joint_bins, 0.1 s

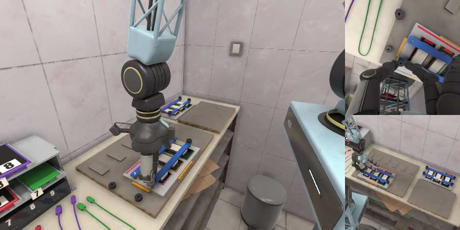R joints -22 31 -13 135 25 16 62, 503 79 76, 0 0 -100, 24 -97 0, 15, tips 0 -22 177, 30 123 158, 0 16 178, -30 124 158. Torso joints 481. Camera 309 418 447, 33 -84 -43, -93 -37 1

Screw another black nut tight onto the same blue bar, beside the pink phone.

137 127 138 128 113 126 101 21 128 129 128 128 128 128 128 128 128 128 128 128 128
